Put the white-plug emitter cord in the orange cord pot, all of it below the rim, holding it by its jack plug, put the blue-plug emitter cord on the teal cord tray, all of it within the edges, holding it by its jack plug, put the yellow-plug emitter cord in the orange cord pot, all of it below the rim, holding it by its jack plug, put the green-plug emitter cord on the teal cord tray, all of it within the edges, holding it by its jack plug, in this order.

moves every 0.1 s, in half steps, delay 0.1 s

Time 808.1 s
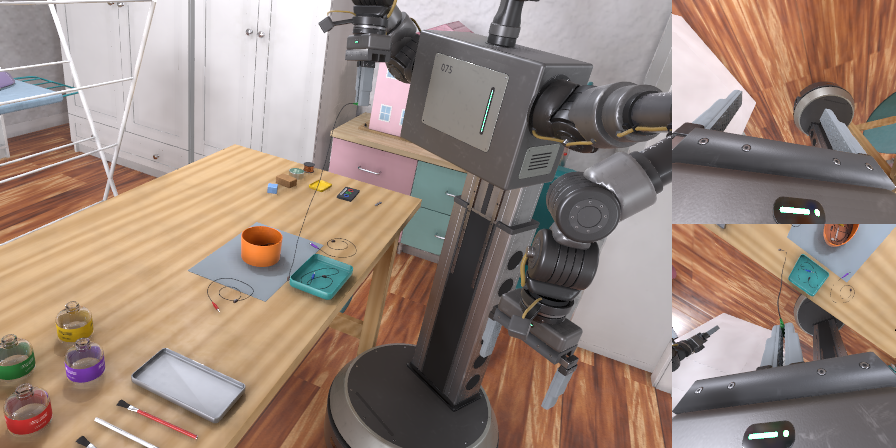C527 R523564509504598479464521591005e493488578 L589635401500600500444500583110e634523404

R507502533500484502500
R504502518500490502500
R501500508
hold
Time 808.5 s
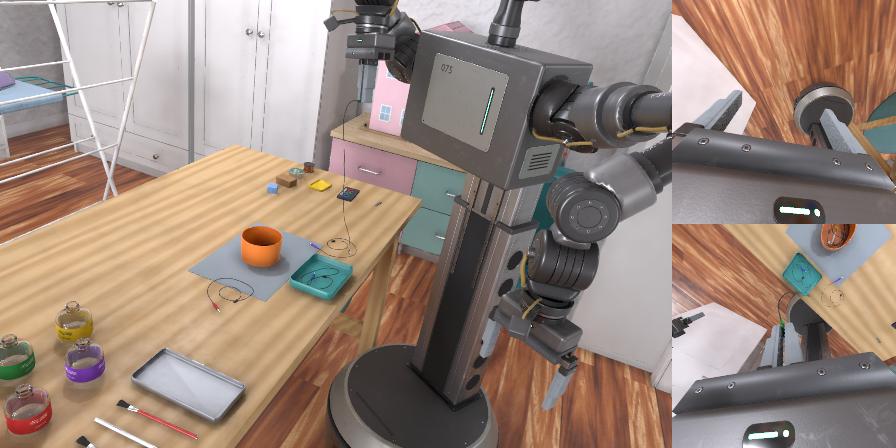C527 R525565515504598480454520586005e491487585 L589635401500600500444500583110e634523404

R500500500
hold
hold
hold
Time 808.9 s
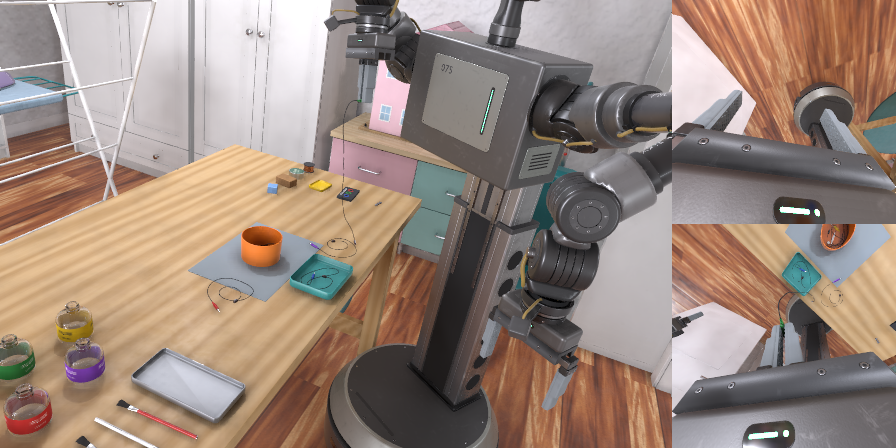C527 R525565515504598480454520586005e491487585 L589635401500600500444500583110e634523404

hold
hold
hold
hold
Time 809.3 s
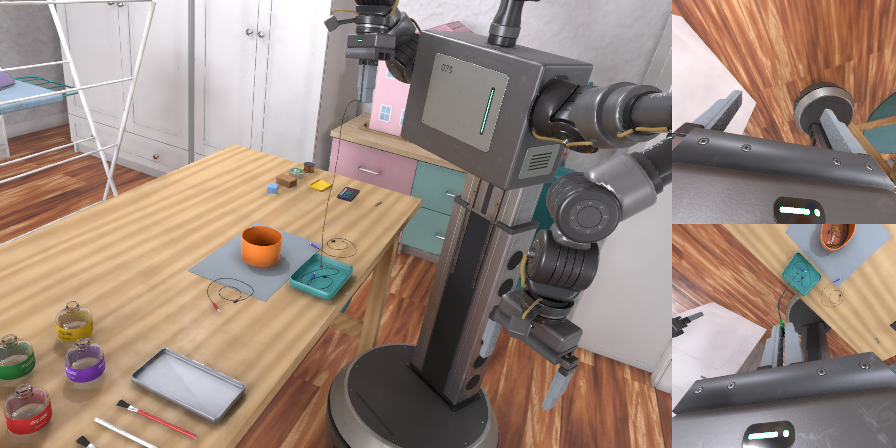C527 R525565515504598480454520586005e491487585 L589635401500600500444500583110e634523404

hold
hold
hold
hold
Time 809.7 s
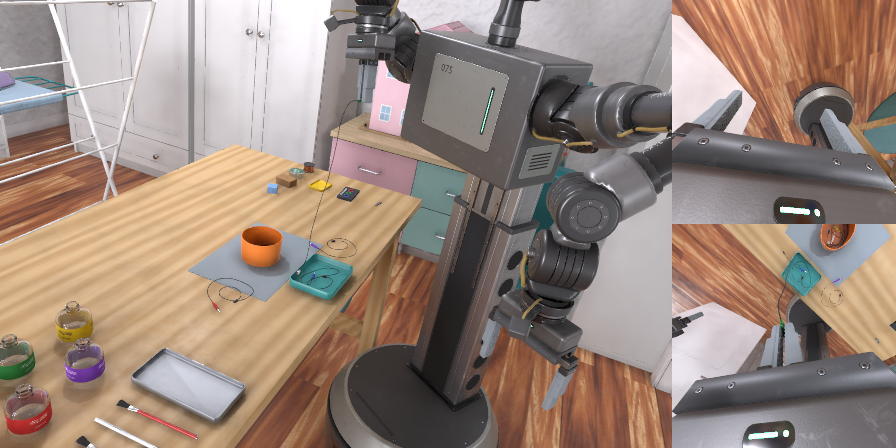C527 R525565515504598480454520586005e491487585 L589635401500600500444500583110e634523404

hold
hold
hold
hold
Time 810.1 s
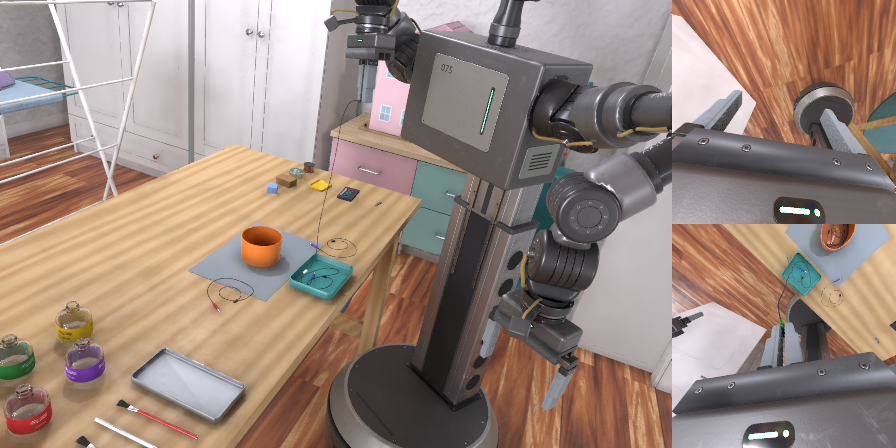C527 R525565515504598480454520586005e491487585 L589635401500600500444500583110e634523404

hold
hold
hold
hold
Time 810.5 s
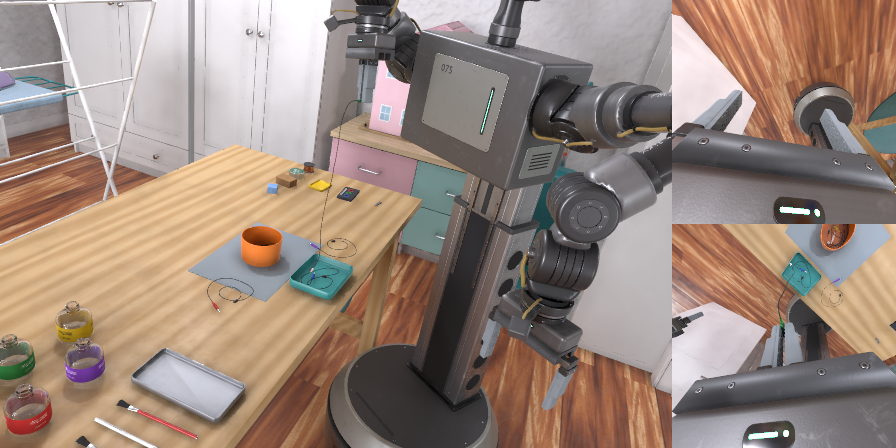C527 R525565515504598480454520586005e491487585 L589635401500600500444500583110e634523404

hold
hold
hold
hold
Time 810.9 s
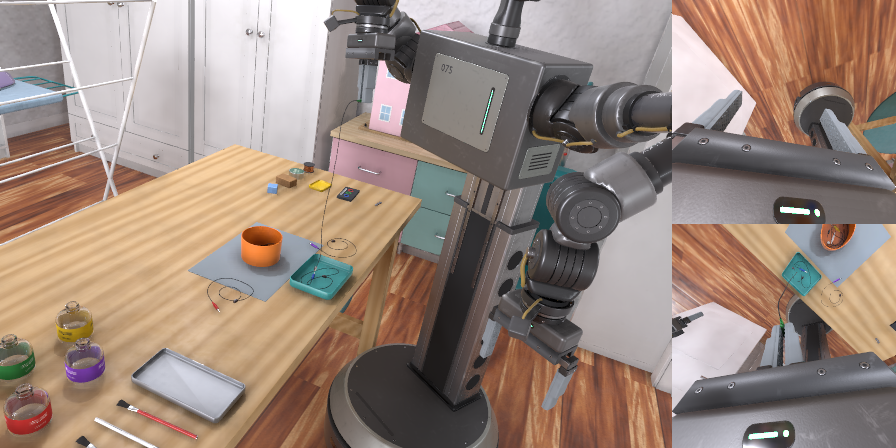C527 R525565515504598480454520586005e491487585 L589635401500600500444500583110e634523404

hold
hold
hold
hold
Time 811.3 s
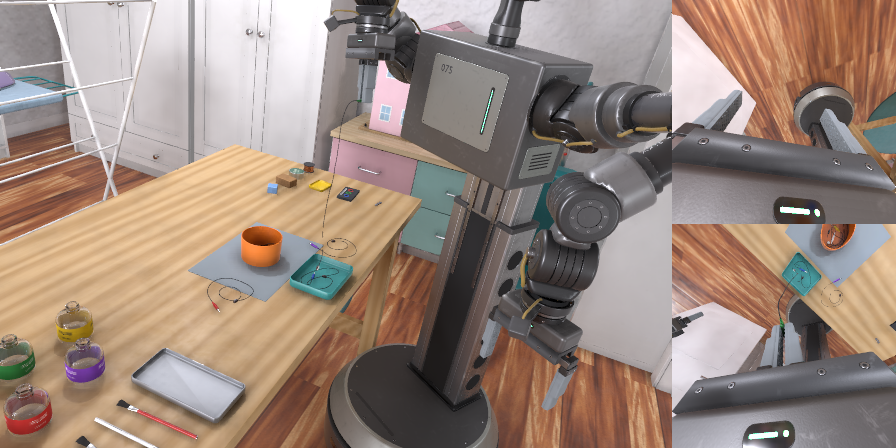C527 R525565515504598480454520586005e491487585 L589635401500600500444500583110e634523404

hold
hold
hold
hold
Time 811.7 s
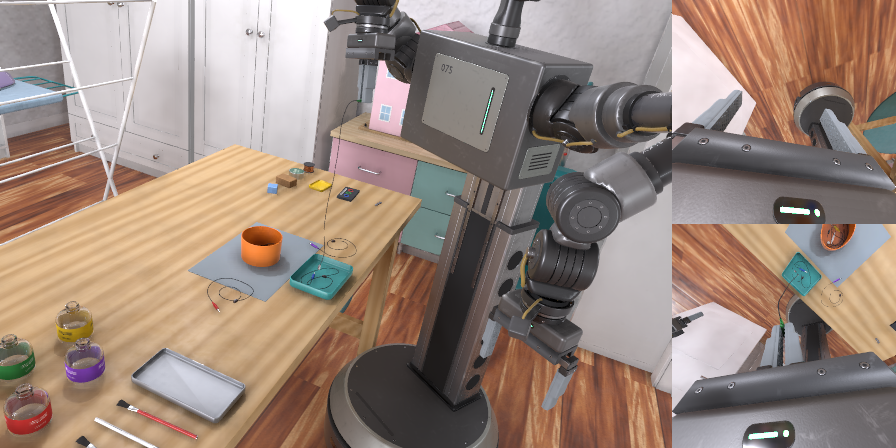C527 R525565515504598480454520586005e491487585 L589635401500600500444500583110e634523404

hold
hold
hold
hold
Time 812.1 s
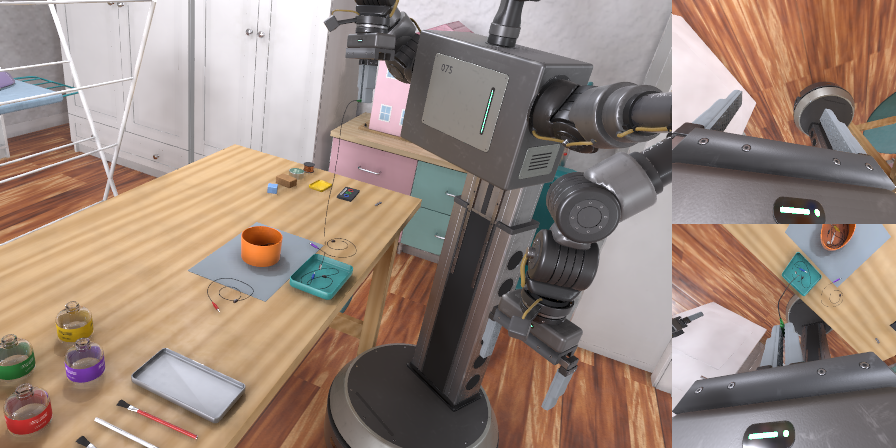C527 R525565515504598480454520586005e491487585 L589635401500600500444500583110e634523404

hold
hold
hold
hold
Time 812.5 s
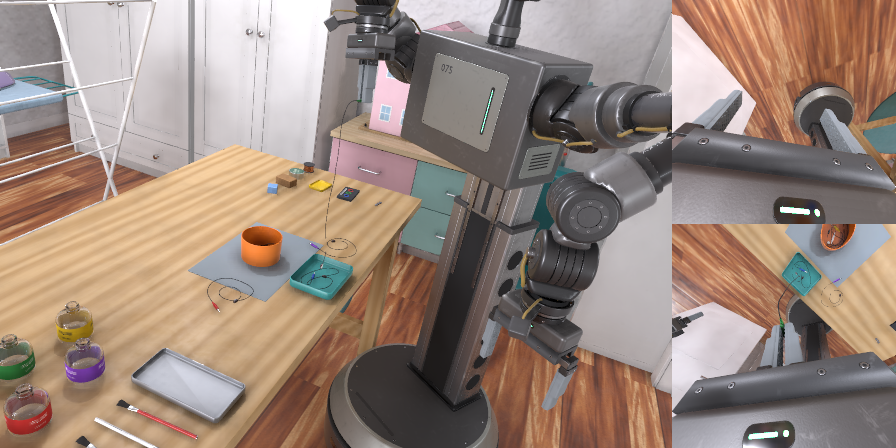C527 R525565515504598480454520586005e491487585 L589635401500600500444500583110e634523404

hold
hold
hold
hold
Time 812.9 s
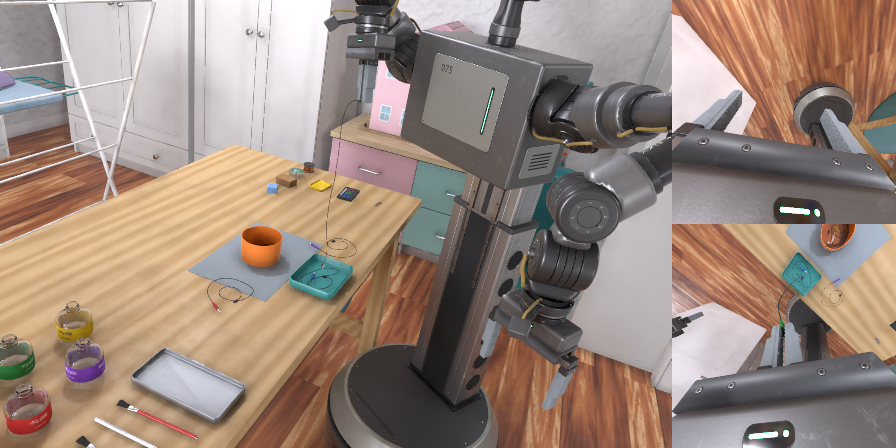C527 R525565515504598480454520586005e491487585 L589635401500600500444500583110e634523404

hold
hold
hold
hold
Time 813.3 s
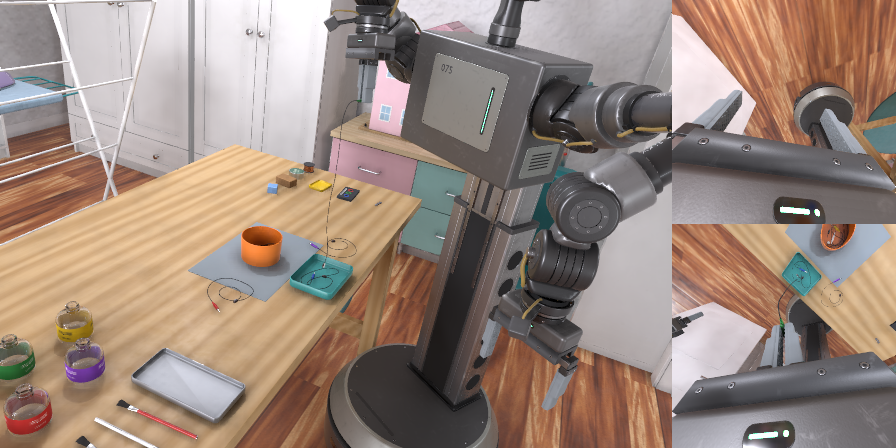C527 R525565515504598480454520586005e491487585 L589635401500600500444500583110e634523404

hold
hold
hold
hold
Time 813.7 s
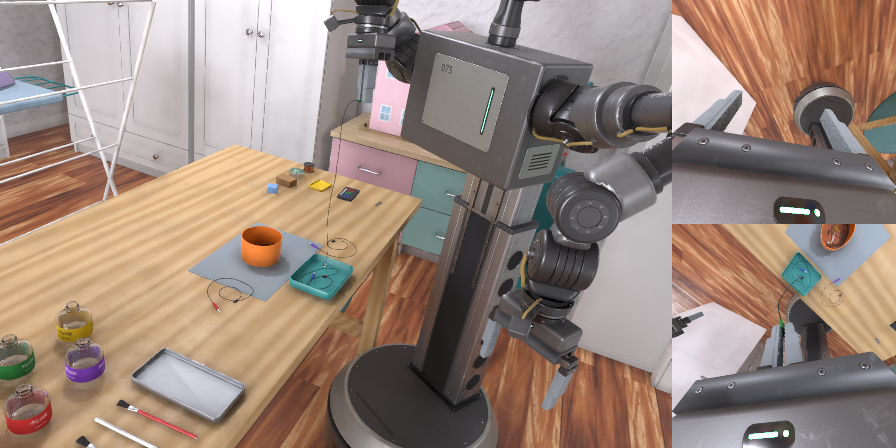C527 R525565515504598480454520586005e491487585 L589635401500600500444500583110e634523404

hold
R504500499500508498500e504494499
R508500497501516496500
R513498492501530494500
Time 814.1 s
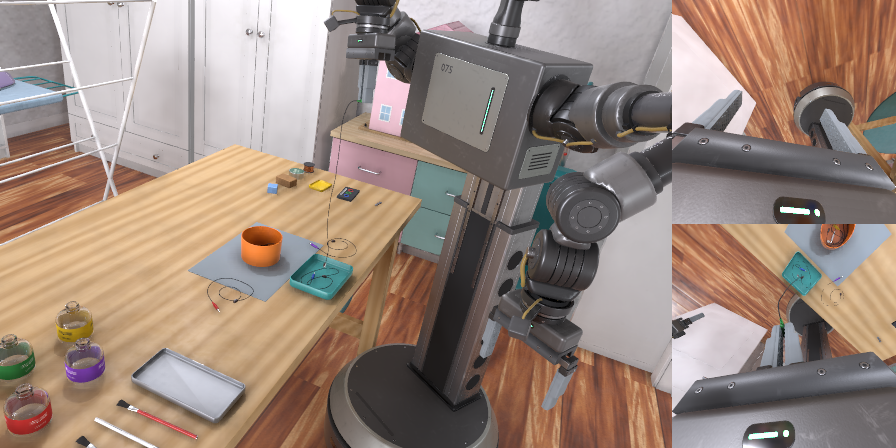C527 R525565515504598480457520588005e492487585 L589635401500600500444500583110e634523404

R518498485503542492500
R520500481503554490500
R519504479502558488500
R515514476502562488500
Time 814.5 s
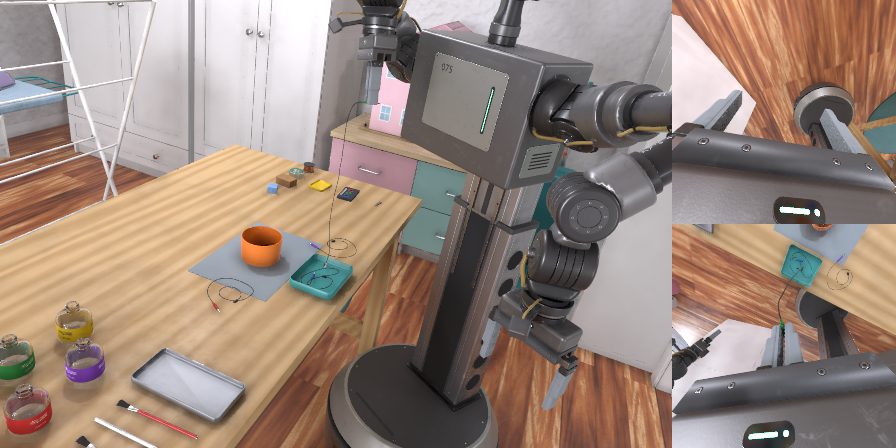C527 R528565512504598480486520597005e493486581 L589635401500600500444500583110e634523404

R509524475504564487500e503512463
R496540472504562487500e497520460
R482554472505554489500e487530463
R462568475503542492500
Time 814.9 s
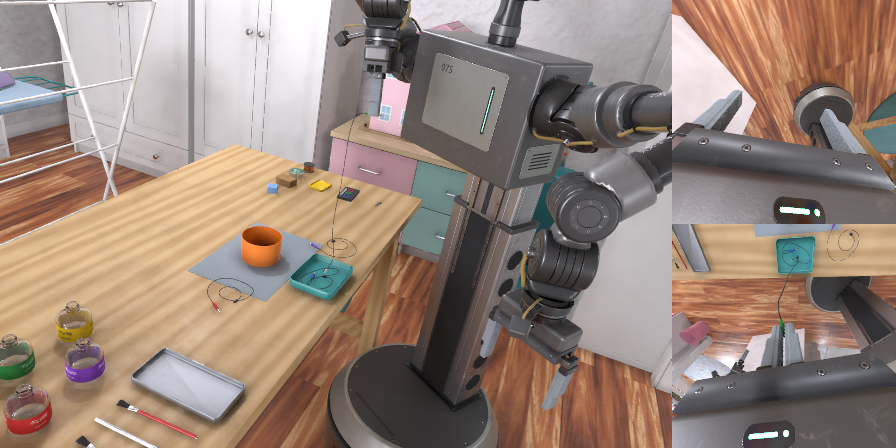C527 R529570507504598481529517594005e494489574 L589635401500600500444500583110e634523404

R449576479503530495500
R447580481506518497500
R457578480506510501500
R478580475506506501500
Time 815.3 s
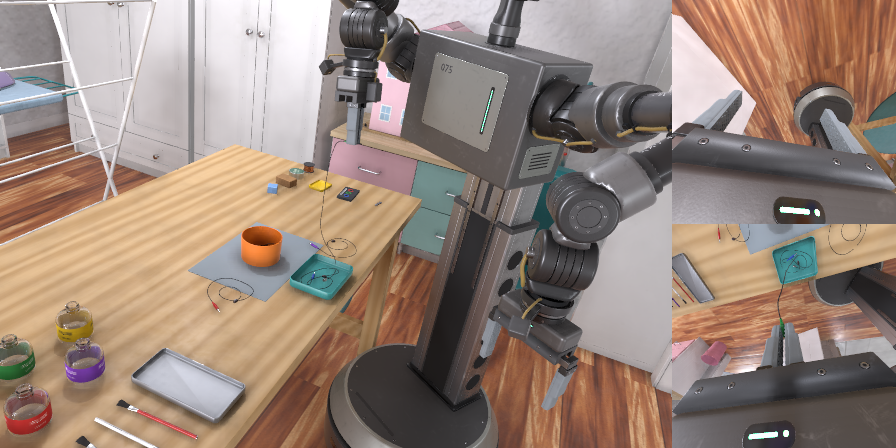C527 R520585503505599484546512588005e488499567 L589635401500600500444500583110e634523404

R500578470504506501500
R524578466504504501500e515542431
R538574470506504501500
R545566478506504501500
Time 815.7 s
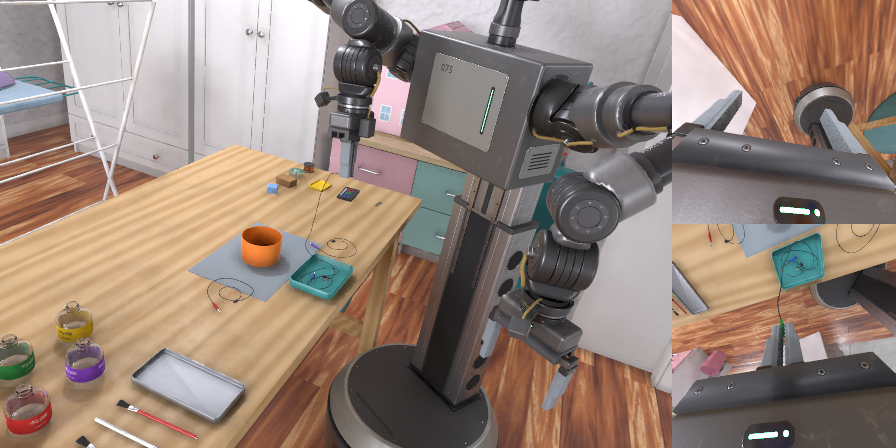C527 R521601496503599487549509586005e487508556 L589635401500600500444500583110e634523404

R546558484504504501500
R537546489502504502500
R527532494
R514516500
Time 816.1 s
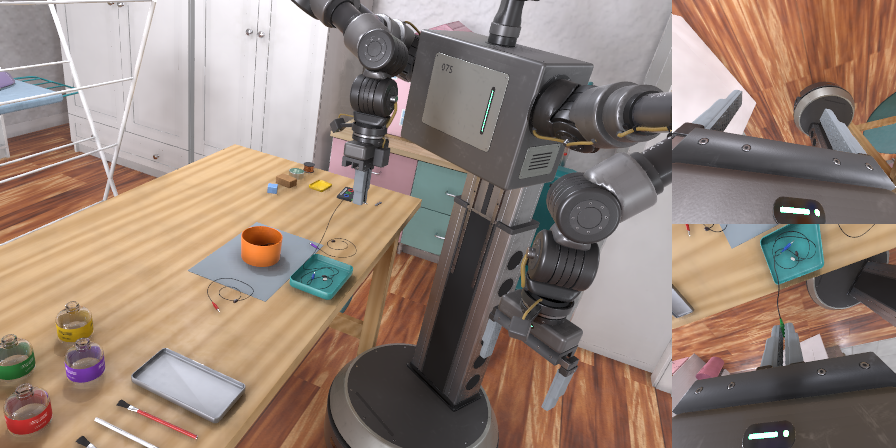C527 R529612493502600491552507585005e492516544 L589635400500600500444500583110e634523404

R506506501
hold
R500500500502500500500
hold
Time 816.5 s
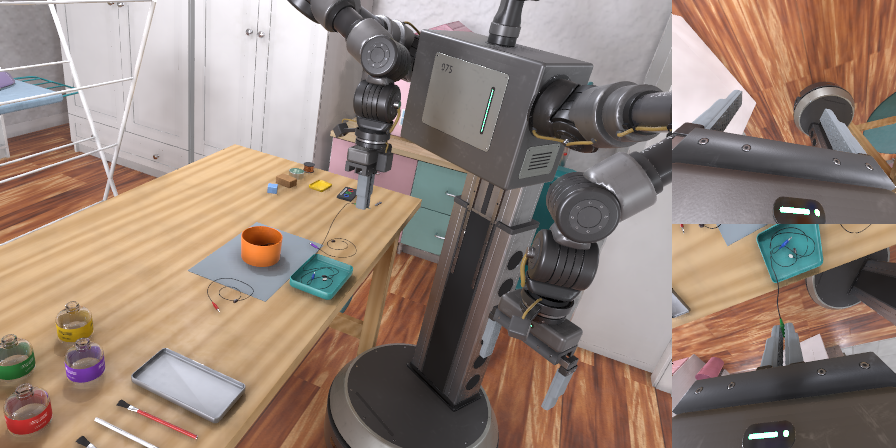C527 R530613493502600490552507585005e493517542 L589635401500600500444500583110e634523404

hold
hold
hold
hold
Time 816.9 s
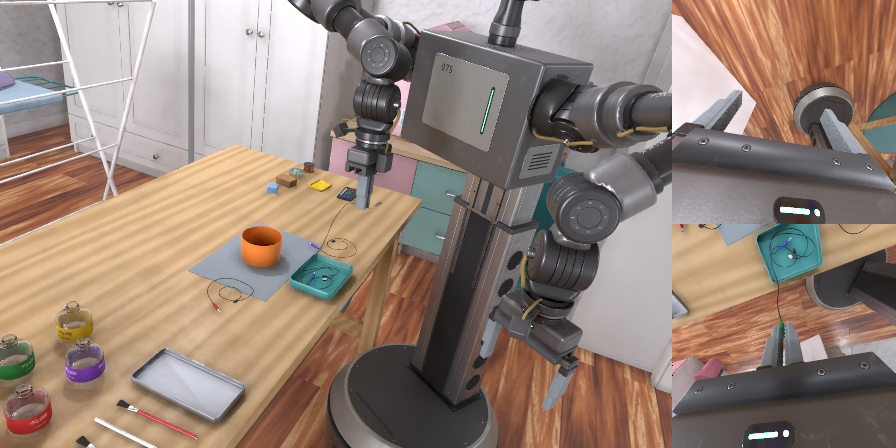C527 R530613493502600491552506585005e493517542 L589635401500600500444500583110e634523404

hold
hold
R500502502
R502508502500502500500
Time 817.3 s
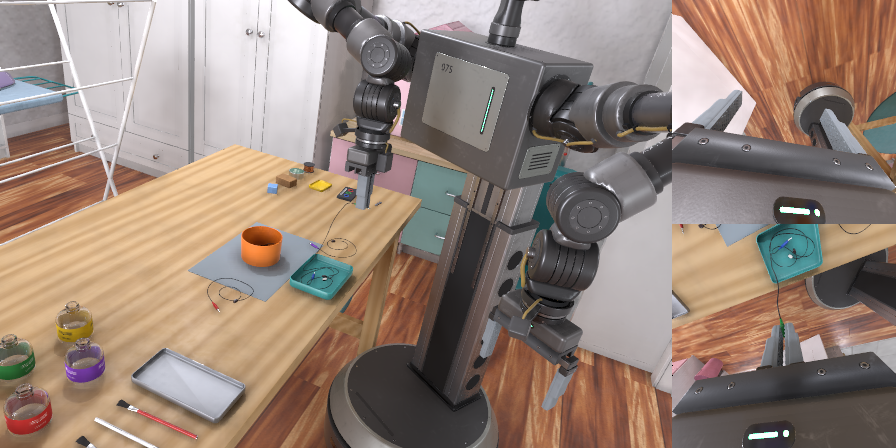C527 R530613493502600491552506585005e493517542 L589635401500600500444500583110e634523404

R504516501
R508526501500504500500
R512532502502506500500
R515538506502508500500
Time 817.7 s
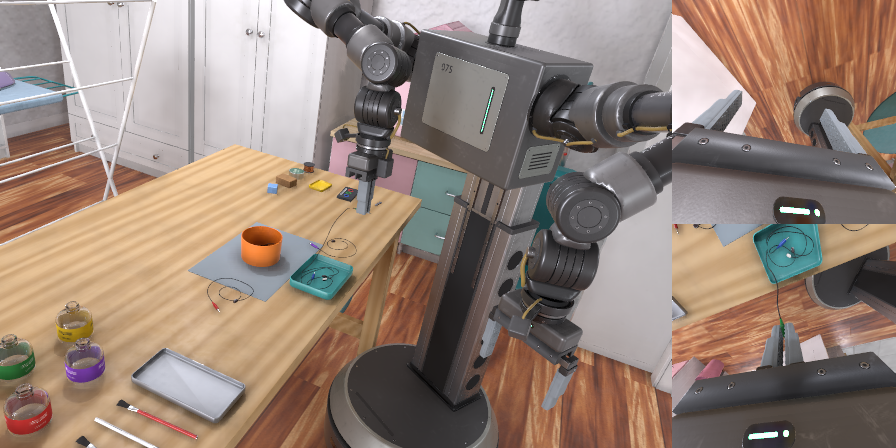C527 R531617493502600491554506584005e493520540 L589635401500600500444500583110e634523404

R515542508502508500500
R514546512502508500500
R512546516504506501500e507528481
R511544519504506501500e508526483
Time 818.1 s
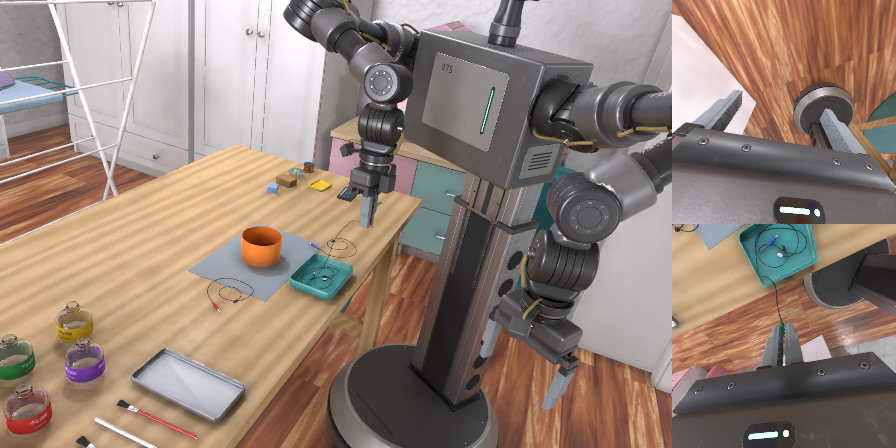C527 R534626495502600493558505581005e494526537 L589635401500600500444500583110e634523404

R509546521504508501500
R505544524502508500500
R502546528502508500500
R496544531502508500500
